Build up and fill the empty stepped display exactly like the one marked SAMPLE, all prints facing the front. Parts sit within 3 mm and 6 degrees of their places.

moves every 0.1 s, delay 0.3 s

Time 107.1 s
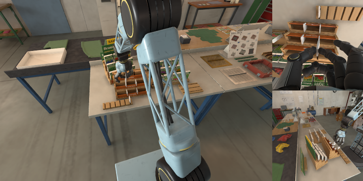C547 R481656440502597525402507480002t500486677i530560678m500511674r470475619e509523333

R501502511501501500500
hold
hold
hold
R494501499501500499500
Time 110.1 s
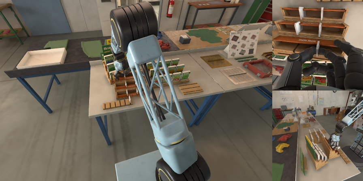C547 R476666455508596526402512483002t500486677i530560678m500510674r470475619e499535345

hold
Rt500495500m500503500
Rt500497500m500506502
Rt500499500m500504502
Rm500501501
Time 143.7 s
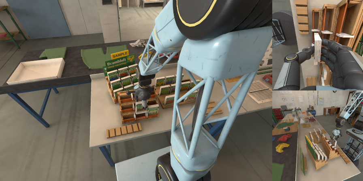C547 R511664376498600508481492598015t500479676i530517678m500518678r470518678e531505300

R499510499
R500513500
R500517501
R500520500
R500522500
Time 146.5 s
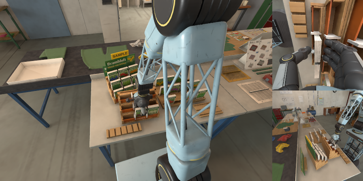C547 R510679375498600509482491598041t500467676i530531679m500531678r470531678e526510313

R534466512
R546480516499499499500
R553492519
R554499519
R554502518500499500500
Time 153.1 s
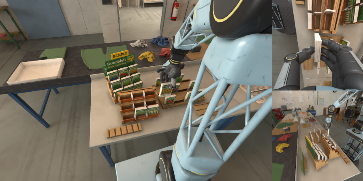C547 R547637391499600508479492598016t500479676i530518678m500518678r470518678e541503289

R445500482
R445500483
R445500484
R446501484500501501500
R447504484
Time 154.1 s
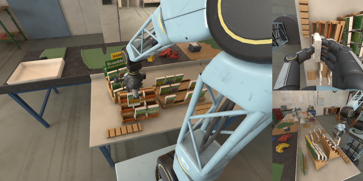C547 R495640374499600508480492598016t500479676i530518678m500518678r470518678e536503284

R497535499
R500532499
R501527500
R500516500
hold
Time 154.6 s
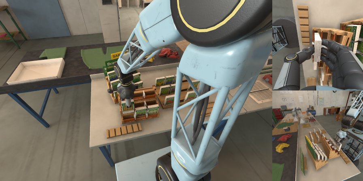C547 R487658371499600508481492598016t500479676i530518678m500518678r470518678e528506298

hold
R501499500
hold
hold
hold
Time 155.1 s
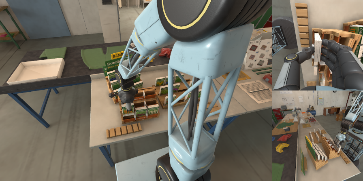C547 R487664371499600508480492598016t500479676i530518678m500518678r470518678e526506302

hold
R501500501
hold
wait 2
R499502499499500500500
R498505498t500509497m500497499r500493498
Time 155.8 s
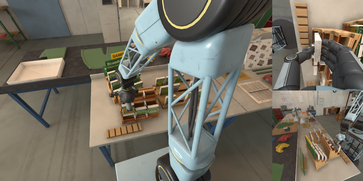C547 R488664371498600508480492598016t500479676i530518678m500518678r470518678e527506302

R498508498
R500510499
R502513500
R502516502
R501520501
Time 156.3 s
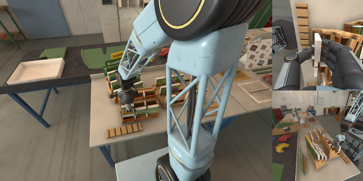C547 R487667371499600507480493598016t500479676i530518678m500518678r470518678e525507304

R500522500
R500522499
R500519500
R500513500
R500508500
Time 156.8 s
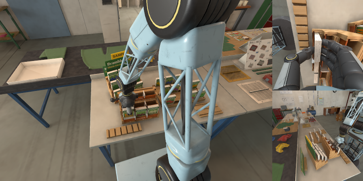C547 R488677371499600507480493598016t500479676i530518678m500518678r470518678e521511313

hold
R501502499
hold
hold
Rt500507498i500495499r500495498
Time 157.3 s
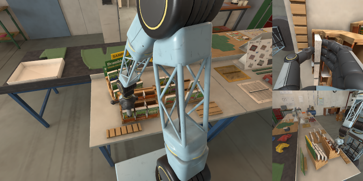C547 R487681371498600507480493598016t500479676i530518678m500518678r470518678e519512316

Rt500502500i500498500m500499500r500498500
Rt500499500i500501500m500501500r500501500
hold
Rt500499500i500501500m500501500r500501500
Ri500501500m500501500r500501500
Rt500497500i500503500m500503500r500503500
Rt500493500i500507500m500507500r500507500
Rt500490500i500510500m500510500r500510500
Ri500509500r500509500
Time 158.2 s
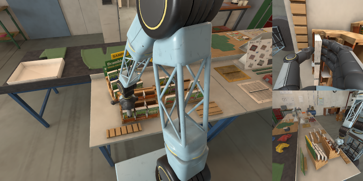C547 R487681371498600507480493598019t500477676i530520678m500520678r470520678e519512316

Rm500505500
hold
R500498500
R500487500
R503474501
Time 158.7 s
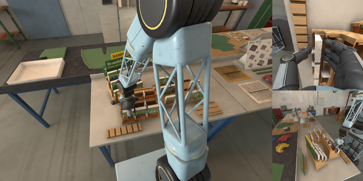C547 R487681371498600507480493598039t500468676i530531678m500530678r470531678e519512316

R515466502
R530467503
R543477505
R552489506
R555498507
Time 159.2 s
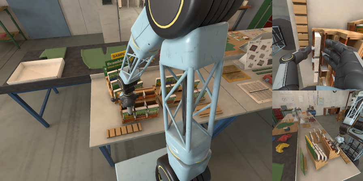C547 R491671371498600507480492598040t500467676i530531678m500531678r470531678e527507305

R556501507
R556501506
R556501506500499499500
R556501507
R556501507
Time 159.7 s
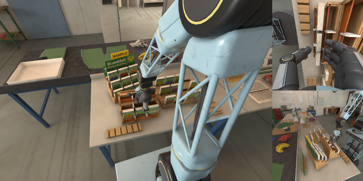C547 R518666374498600507480493598040t500467676i530531678m500531678r470531678e536505301

R556502508
R556502510
R555501512
R554501514
R553501516501499499500
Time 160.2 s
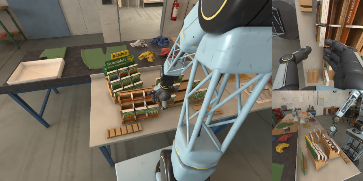C547 R544667377498600507479493598040t500467676i530531678m500531678r470531678e542506303

R553502519
R552502521
R551502523
R550501525500500500500
R550501527
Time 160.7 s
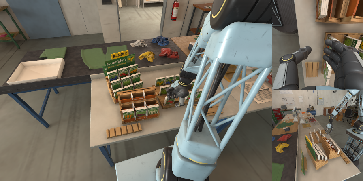C547 R572668385498600508478492597040t500467676i530531678m500531678r470531678e550509311

R549502529
R548502529
R548501529501500499500
R548501529
R548502530
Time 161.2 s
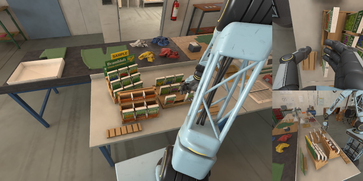C547 R600669399498600507478493597040t500467676i530531678m500531678r470531678e564517326

R548502530501499500500
R547503528
R544504526
R533508520
R521510514
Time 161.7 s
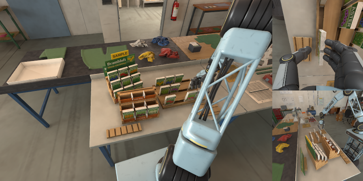C547 R625669414497600507477492597040t500467676i530531678m500531678r470531678e578527338

R510508506
hold
hold
hold
hold
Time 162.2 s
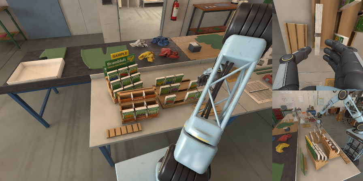C547 R638673422497600508477492597040t500467676i530531678m500531678r470531678e584534343

hold
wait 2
R499506500t500504500i500496500m500497500r500496500
R499513500t500506500i500494500m500495500r500495500
R500518501r500495500
R501517501500499499500t500506500i500494500m500495500r500495500
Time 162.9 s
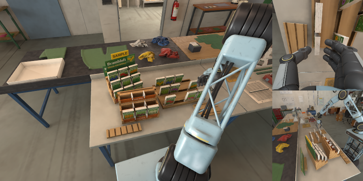C547 R638673422498600508477492597040t500467676i530531678m500531678r470531678e584534344

R500515500t500506500i500494500m500495500r500495500
R499513499t500506500i500494500r500495500
R499509499t500506500i500494500m500495500r500495500
Rt500506500i500494500m500496500r500495500
Rt500501500i500499500m500495500r500495500
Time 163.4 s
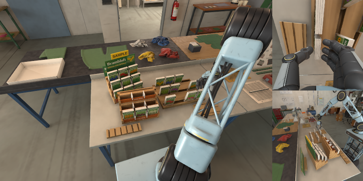C547 R638681422499600508476492597024t500476676i530522678m500523678r470523678e586537347

Ri500500499m500495500r500500499
Rt500504499i500497499m500499500r500498499
Rt500509497i500494498r500498499
R500499500t500512496i500493499m500498499r500495499
R500496500t500512495i500493498m500496498r500494498
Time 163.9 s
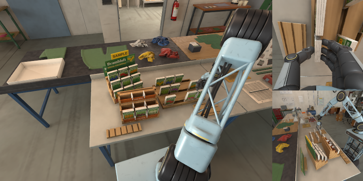C547 R638683422499600508476492597017t500478677i530519678m500518678r470519678e586538347

R500485500t500511496m500495498
R500472500
R500457500
R500448500
R500442500
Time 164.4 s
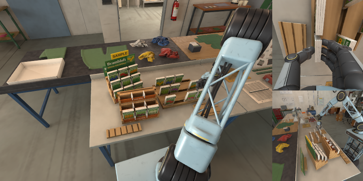C547 R638679422499600508476492597015t500480676i530518679m500519678r470519678e585535345

R499442499
R492445494
R482450488
R468464480
R458480473499501501500
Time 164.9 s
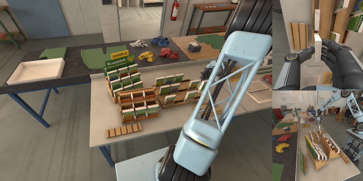C547 R637652422499600508476492597015t500480676i530518679m500519678r470519678e577524334

R452494469
R451500468
R450503469500501500500
R449504470
R448504473
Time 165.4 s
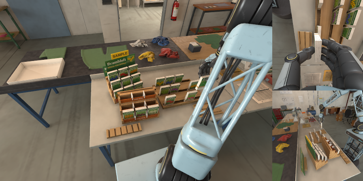C547 R618639410499600508477492597015t500480676i530518679m500519678r470519678e564513318

R447504476
R446504480499501501500
R444504483
R443503488
R443503491
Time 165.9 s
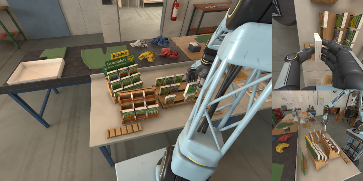C547 R592641396499600509478491597015t500480676i530518679m500519678r470519678e552506302

R443504495
R442504498
R442504499499501501500
R442503500
R444505501
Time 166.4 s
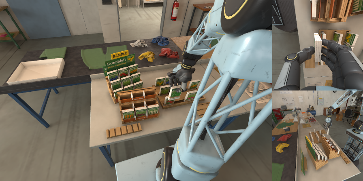C547 R563643391499600508479492597015t500480676i530518679m500519678r470519678e545504295

R447507501
R460511501
R475513500
R490510500
hold
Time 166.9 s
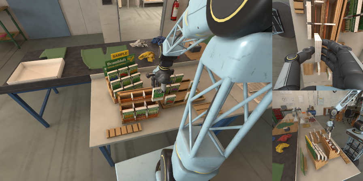C547 R534646391499600508480492598015t500480676i530518679m500519678r470519678e540505297

hold
hold
hold
hold
R500502500501502500500i500492497m500495498r500495499
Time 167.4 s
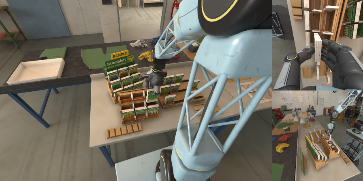C547 R530649391498600508480492598015t500480676i530518679m500519678r470519678e540505299

R500504501502503500500
R499507500
R500510500501501500500
R499514500
R498517500
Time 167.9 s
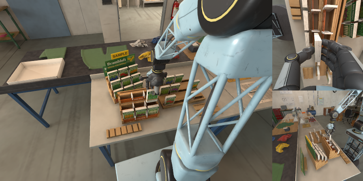C547 R530651392498600509483490598015t500480676i530517678m500519678r470520678e540505300

R498520500
R500522500
R501522500
R500519500
R500513499
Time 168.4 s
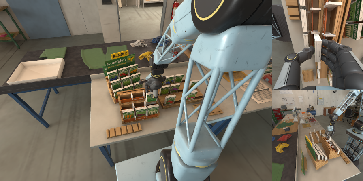C547 R529660392498600509483490598015t500480676i530517678m500519678r470520678e540507307

R500508499
R500503500
hold
hold
Rt500505498i500496499m500498499r500497499
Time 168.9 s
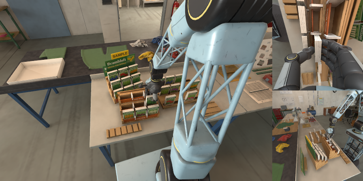C547 R529666392498600510483490598015t500480676i530517678m500519678r470520678e539508312

Rt500500501i500499500m500500501r500499500
Rt500499500i500501500m500501500r500501500
hold
Rt500500499i500501500m500501500r500501500
Rt500499500i500501500m500502500r500502500
Rt500495500i500506500m500505500r500505500
Rt500490500i500509500m500508500r500507500
Rt500489500i500511500m500510500r500509500
Rt500492499r500506499
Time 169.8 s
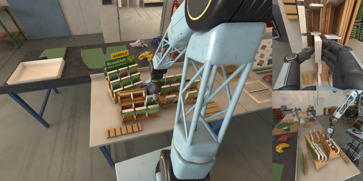C547 R529666392498600510483490598020t500478676i530519679m500521678r470522679e539509312

Rm500503500
hold
R500493500
R500480500
R506470507
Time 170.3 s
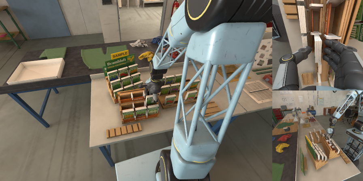C547 R529667392498600510483490598041t500467676i530531679m500531678r470531678e539508312

R517468520500499500500
R527478533499498500500
R533493541t500501500
R535505544499499500500
R536510545499498500500
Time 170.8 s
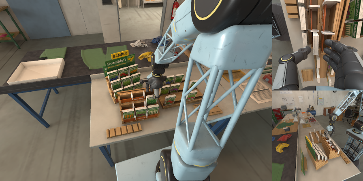C547 R534655397498599510482490598042t500466676i530531679m500531678r470531678e541507307

R537511545500498499500
R537513544500498499500
R533519540
R529528536501498500500
R521532526
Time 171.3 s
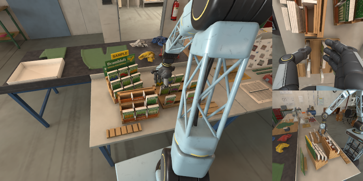C547 R552658419498600508479492597041t500467676i530531679m500531678r470531678e548515328

R512530514
R504521505501500499500
R500510500
hold
hold
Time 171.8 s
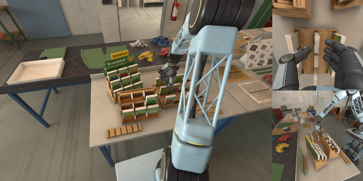C547 R563671433498600507477492597041t500467676i530531679m500531678r470531678e554525343

hold
R500507499t500503500i500495499m500496500r500497500
R499514499t500504500i500494499m500495500r500496500
R499518499t500504501i500494500m500495500
R499516499t500504500i500495500m500495500r500496500
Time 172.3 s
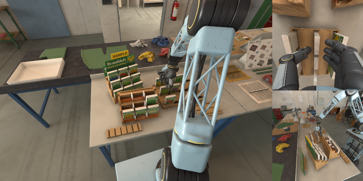C547 R563673433499600508477492597041t500467676i530531679m500531678r470531678e553525344

R500515499t500505500i500495500m500495500r500496500
R500514500t500505500i500495500m500495500r500496500
R500509500t500505500i500495500m500495500r500496500
Rt500505500i500495500m500495500r500496500
Rt500505500i500495500m500495500r500496500
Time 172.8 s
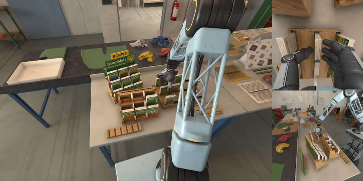C547 R563681432499600508477492597027t500473676i530523678m500523678r470525678e554529348

Rt500505500i500495500m500495500r500496500
Rt500499500i500499500m500500499r500496501
Rm500500499r500496500
R500499500t500504499i500498499m500497499r500500499
R500496500t500509498i500496499m500495499r500500499
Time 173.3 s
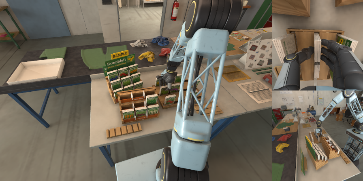C547 R563683432499600508477492597017t500478676i530517679m500518679r470520678e554529349

R500485500t500512496i500494498m500494499r500498499
R500472500t500511496i500494498m500493498r500496499
R500456500r500495498
R500447500
R500441501
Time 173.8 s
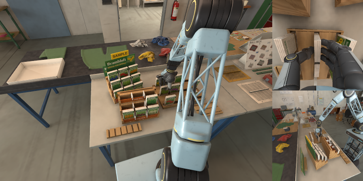C547 R563679432499600508477492597015t500479676i530516678m500518678r470520678e554526345

R500441500500500501500
R498441499
R495442495
R484448488
R474456479
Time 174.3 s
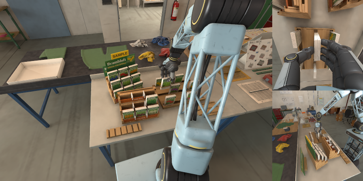C547 R563651432498600509477491597015t500479676i530516678m500517678r470519677e551516330

R464470471499501500500
R458481466
R455490463499501500500
R454493462499501500500
R454494462499501500500
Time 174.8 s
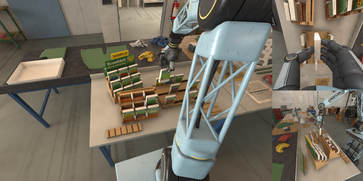C547 R551629423498600509478491597015t500479676i530516678m500517678r470519677e545508311

R454494463499501500500
R455494463
R455496463499501501500
R459505466499501501500
R465515471499501500500
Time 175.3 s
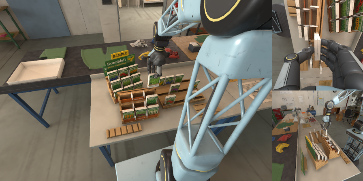C547 R527626403499600509480491598015t500479676i530516678m500517678r470519677e540504293

R475526480
R484531488
R492536493
R497537497
R499534499m500492497r500496499
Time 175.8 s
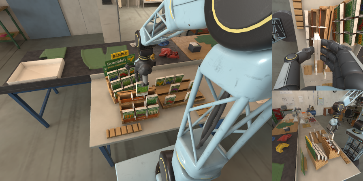C547 R510632389499600508481492598015t500479676i530516678m500517678r470519677e537503290

R500528500
R500516499
hold
hold
hold
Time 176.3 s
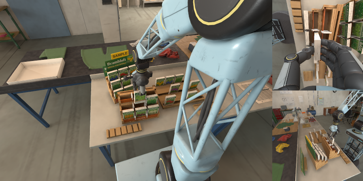C547 R508649388499600507481493598015t500479676i530516678m500517678r470519678e536505299

R499500500499502500500
R498501500498503500500
R498505500498503499500
R499510500
R500514500500500500500
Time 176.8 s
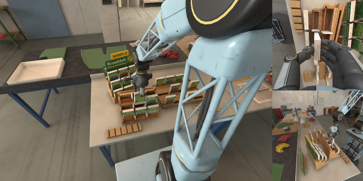C547 R508649388499600507482493598015t500479676i530516678m500517678r470519678e536505300

R500516501
R500519500
R500522500
R500522500
R501519500
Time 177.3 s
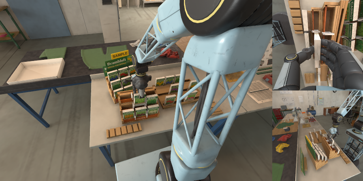C547 R507656388499600506484494599015t500479676i530516678m500517678r470519678e535507306

R500513500
R500508499
hold
R500503500
hold
